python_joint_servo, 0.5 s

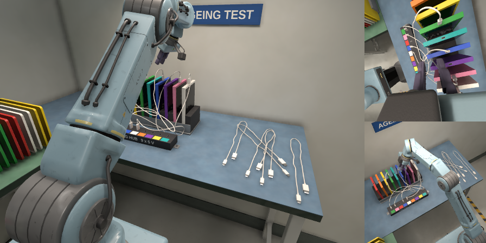R joints -2 45 12 51 -7 97 -104, 689 173 1110, -2 51 -86, 99 -12 -10, 22. Torso joints 496. Camera -77 -248 1271, 82 34 -45, 38 -92 0
arm.servo_j([-0.034, 0.785, 0.203, 0.891, -0.127, 1.700, -1.819])
arm.gripper.move(0.022)
torso.move(0.496)

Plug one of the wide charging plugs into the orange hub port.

arm.servo_j([-0.025, 0.619, 0.017, 1.221, -0.317, 1.777, -1.579])
torso.move(0.497)
